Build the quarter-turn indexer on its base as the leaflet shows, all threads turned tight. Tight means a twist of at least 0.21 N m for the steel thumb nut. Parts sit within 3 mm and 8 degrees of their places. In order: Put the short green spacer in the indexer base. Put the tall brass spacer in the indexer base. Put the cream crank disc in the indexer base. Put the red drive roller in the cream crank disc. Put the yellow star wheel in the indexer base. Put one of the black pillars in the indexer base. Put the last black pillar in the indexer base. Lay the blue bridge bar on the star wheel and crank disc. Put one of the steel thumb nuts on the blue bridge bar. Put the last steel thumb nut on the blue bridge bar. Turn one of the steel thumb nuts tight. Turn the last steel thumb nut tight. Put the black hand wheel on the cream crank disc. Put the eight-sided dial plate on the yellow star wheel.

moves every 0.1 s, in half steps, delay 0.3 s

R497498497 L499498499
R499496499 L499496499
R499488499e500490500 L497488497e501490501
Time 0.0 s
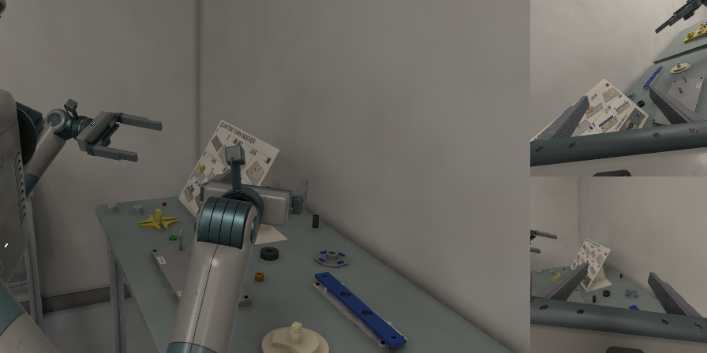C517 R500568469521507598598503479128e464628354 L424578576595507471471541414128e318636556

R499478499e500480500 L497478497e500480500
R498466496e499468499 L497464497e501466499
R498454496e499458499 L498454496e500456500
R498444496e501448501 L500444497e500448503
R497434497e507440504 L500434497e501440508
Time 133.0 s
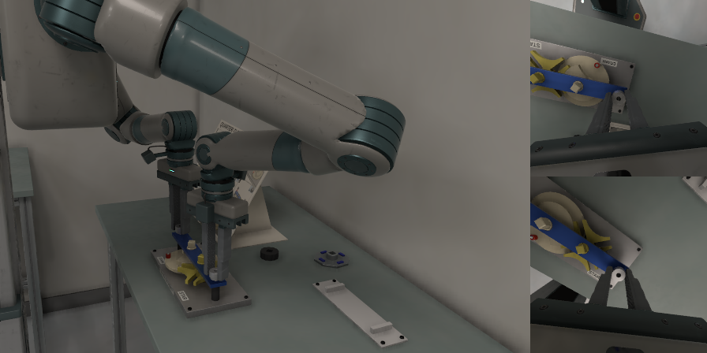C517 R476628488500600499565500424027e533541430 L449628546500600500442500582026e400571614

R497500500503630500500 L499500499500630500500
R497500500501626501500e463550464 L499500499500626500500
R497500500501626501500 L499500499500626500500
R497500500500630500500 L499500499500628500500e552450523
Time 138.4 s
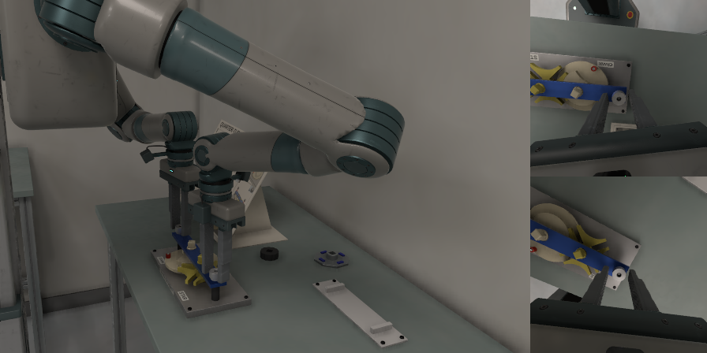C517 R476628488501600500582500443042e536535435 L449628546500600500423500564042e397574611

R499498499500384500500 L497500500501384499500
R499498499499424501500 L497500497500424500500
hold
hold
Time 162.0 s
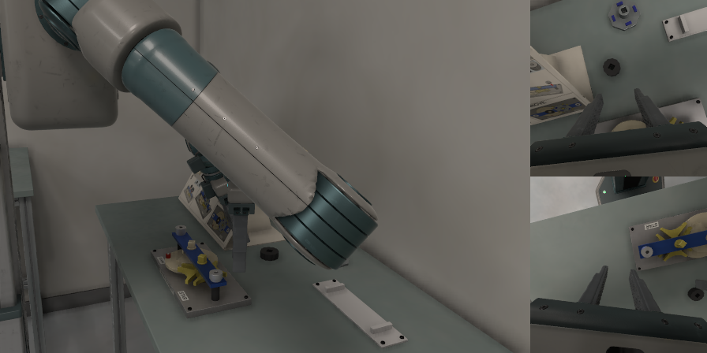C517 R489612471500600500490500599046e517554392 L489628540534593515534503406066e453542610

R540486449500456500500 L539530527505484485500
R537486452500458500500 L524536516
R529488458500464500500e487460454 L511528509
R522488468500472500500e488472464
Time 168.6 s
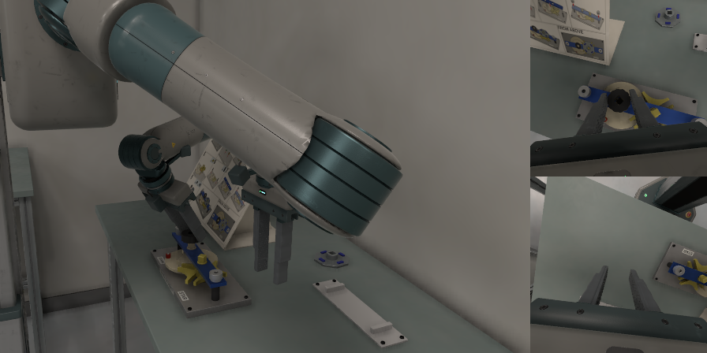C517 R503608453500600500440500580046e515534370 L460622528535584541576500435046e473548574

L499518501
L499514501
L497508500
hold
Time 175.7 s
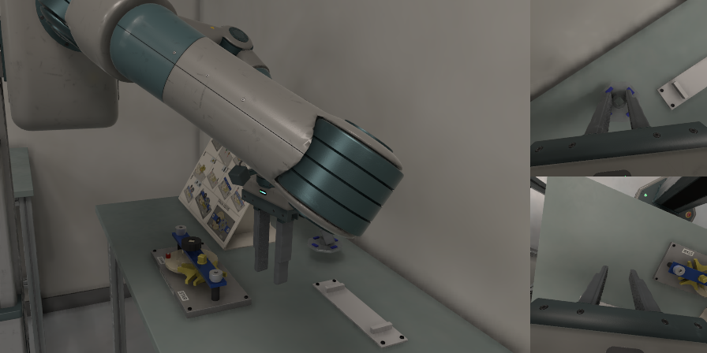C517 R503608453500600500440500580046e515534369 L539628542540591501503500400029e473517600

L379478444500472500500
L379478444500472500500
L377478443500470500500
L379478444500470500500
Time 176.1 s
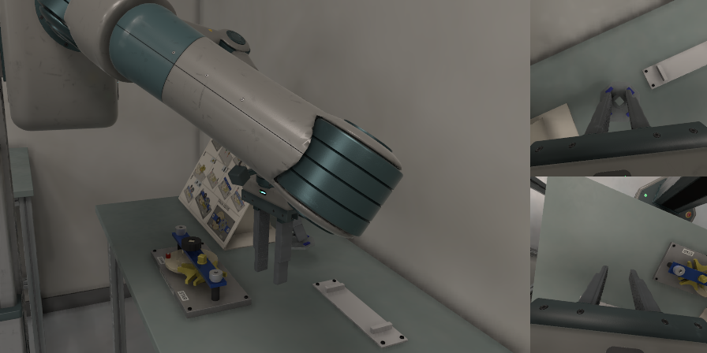C517 R503608453500600500440500580046e515534369 L522624534540591507517500401029e472521600

L377478443500472500500
L376480444501472501500
L379480444501472501500
L384482447501470501500e511562421
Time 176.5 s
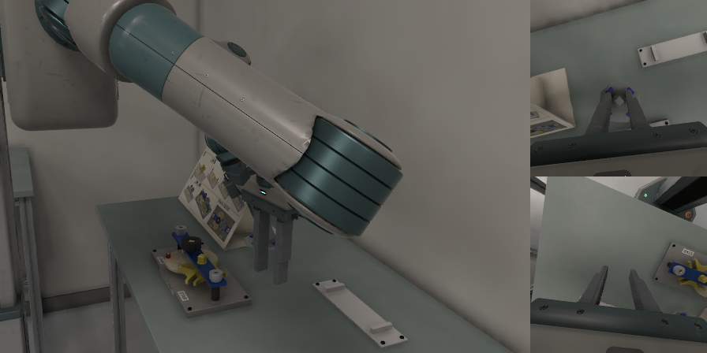C517 R503608453500600500440500580046e515534370 L499619523538591514536500407029e473531592

L394486452500472500500e519540413
L415502462500480500500e516528424
L439518473500488500500
L465524486
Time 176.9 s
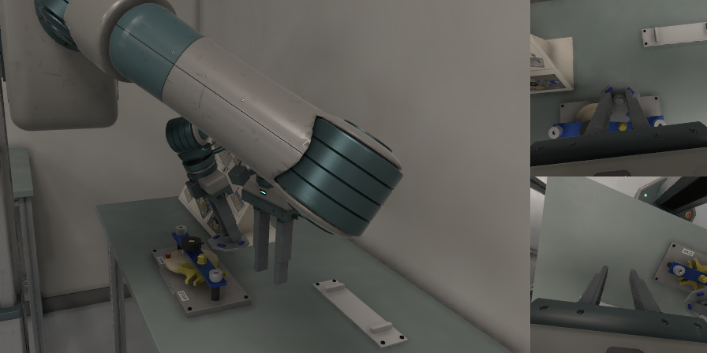C517 R503608453500600500440500580046e515534370 L479616514535591521551500414029e475542579

L483522494
L494514500
hold
hold
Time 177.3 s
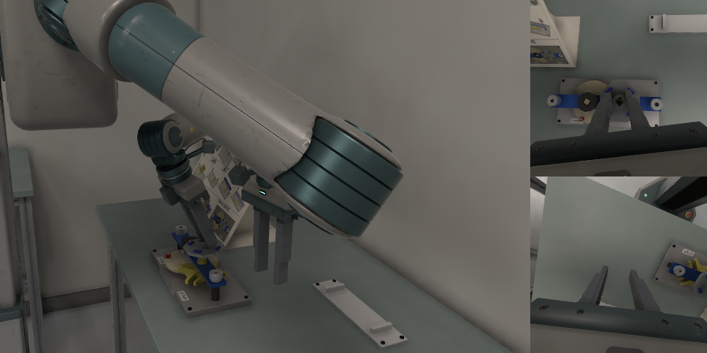C517 R503608453500600500440500580046e515534370 L470618509534591523557500418029e476545572

hold
L496500501
L496504501
L496508501
L496512501
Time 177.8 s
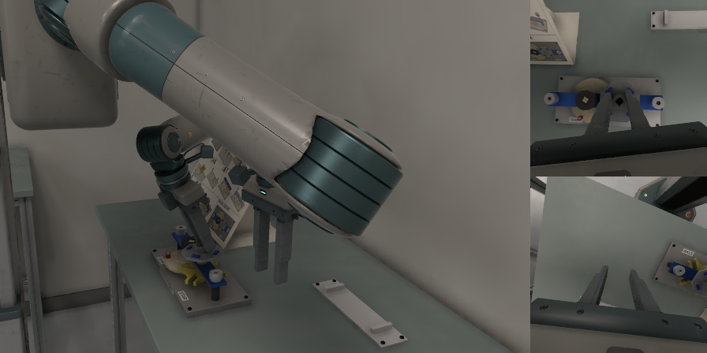C517 R503608453500600500440500580046e515534370 L469620509533591523557500418029e475546572

L496516501
L496520501
L497518500
L499514501
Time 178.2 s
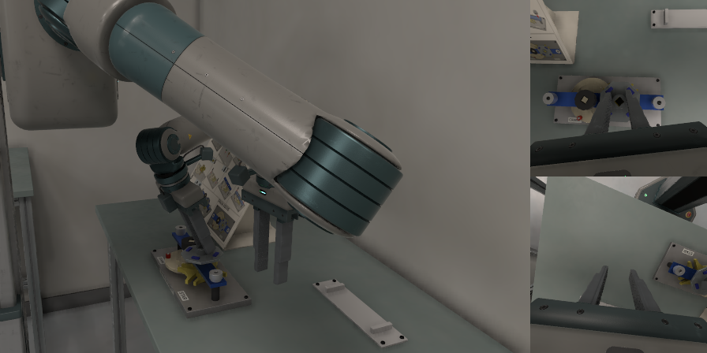C517 R503608453500600500440500580046e515534370 L469622509533591523557500418029e474548572

hold
hold
hold
L497500500500500500519
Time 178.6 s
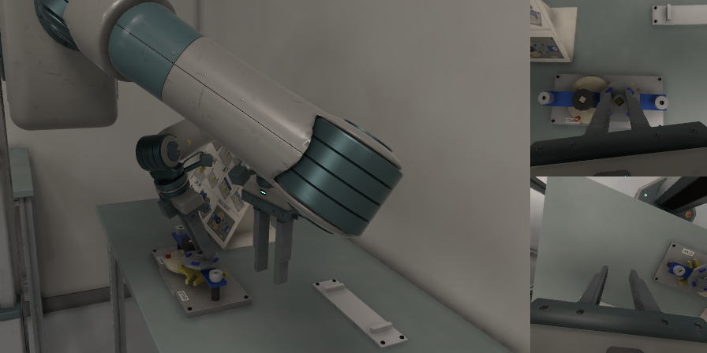C517 R503608453500600500440500580046e515534370 L469625509533591523557500418029e474549572

hold
hold
hold
hold
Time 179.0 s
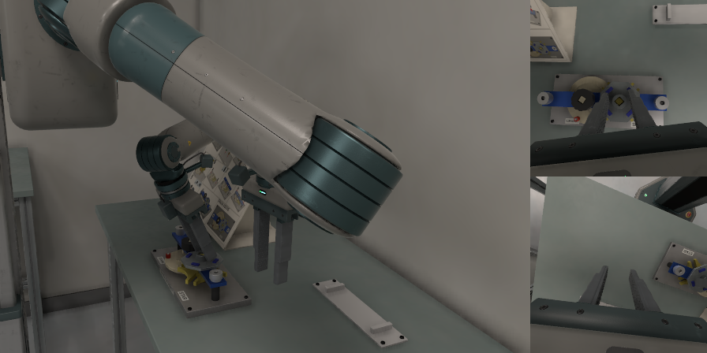C517 R503608453500600500440500580046e515534370 L469626509533591523557500418048e474549572

hold
L499486501
L497464503
L497434506e521462502
L495406510e545420496
L493406534501502499500e555384503
L489428573503502497500e534388539
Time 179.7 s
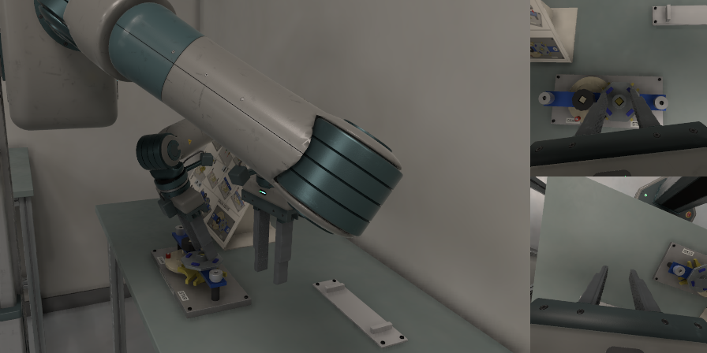C517 R503608453500600500440500580046e515534370 L469624509533591523557500418048e474548572

L486458610504500496500
L482480632506500495500
L484492620
L488498577503500497500
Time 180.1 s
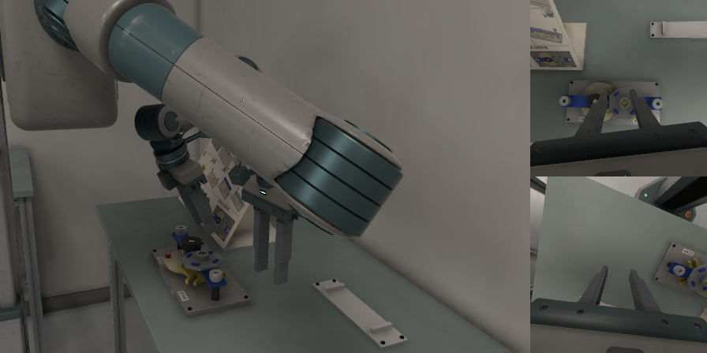C517 R503608453500600500440500580046e515534370 L468608517535591523556499417048e481530578

hold
L498498507
hold
hold
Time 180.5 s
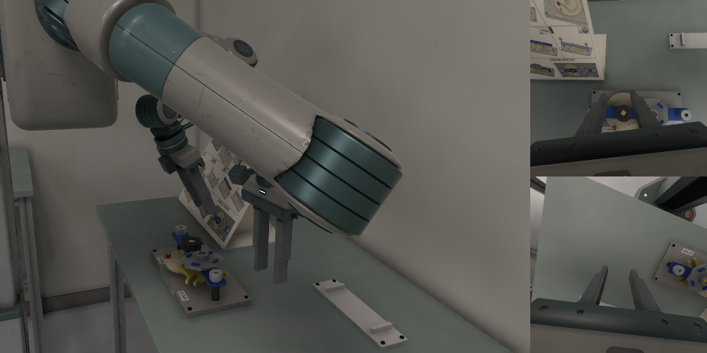C517 R503608454500600500440500580046e515534370 L466607534537590525556500417048e476525591

hold
hold
hold
hold
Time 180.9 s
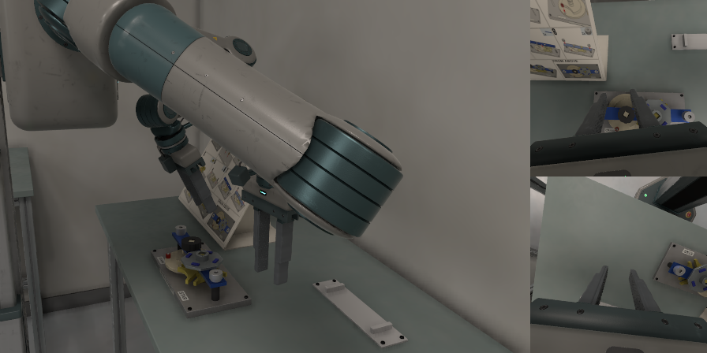C517 R503608453500600500440500580046e515534369 L466607535537589525556500417048e476524591

B496500500
B485500500
B470500499
B456500499
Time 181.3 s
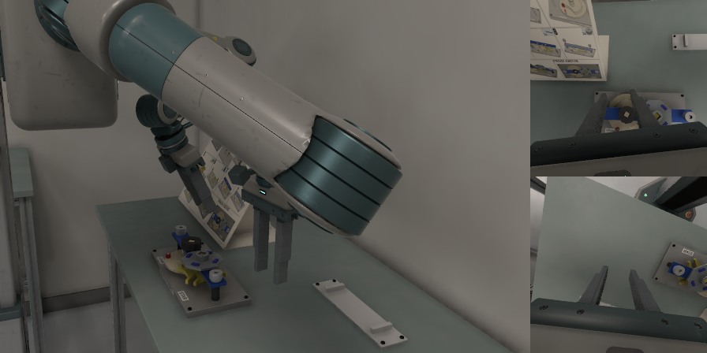C517 R503608453500600500440500580046e515534370 L466607535537589525556500417048e476524591

B448499499
B447499499
L499500501 B451500499
B461500500
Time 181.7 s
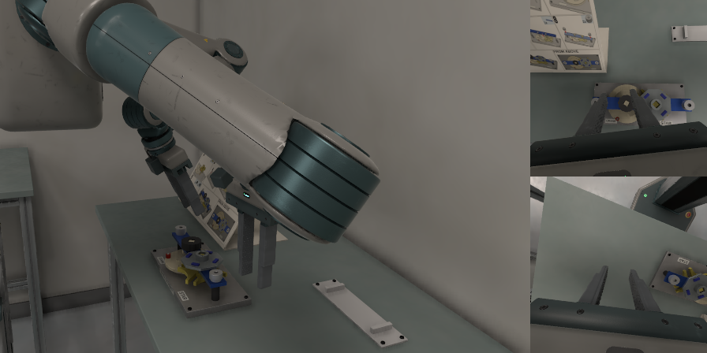C517 R493608448500600500440500580046e504534364 L457607530536590525556500417048e466525586

B476500500
B491500500
hold
hold
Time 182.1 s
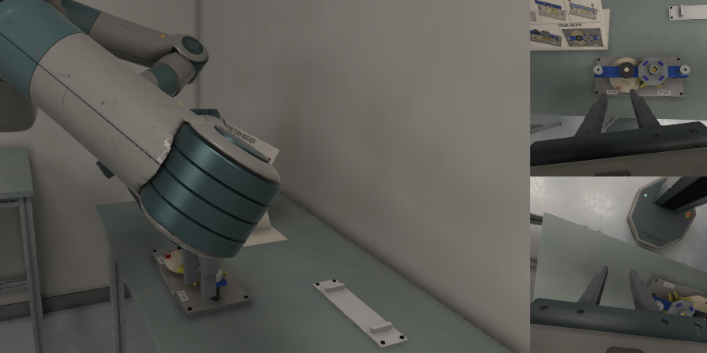C517 R471607438501600500440500580046e483534355 L434606520537589525556500417048e444524577

hold
hold
hold
hold
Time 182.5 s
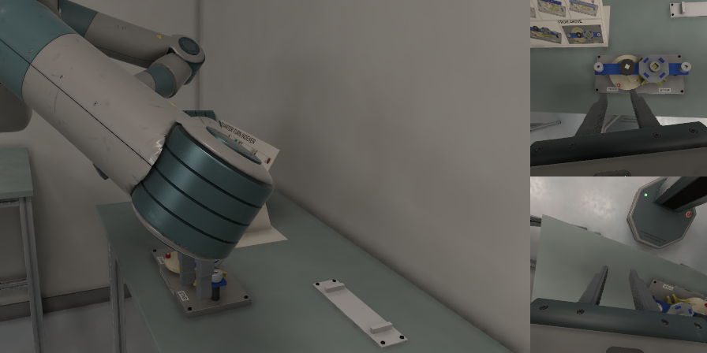C517 R472608438500600500440500580046e483534354 L436607520537590525556500417048e444524577

hold
hold
hold
hold
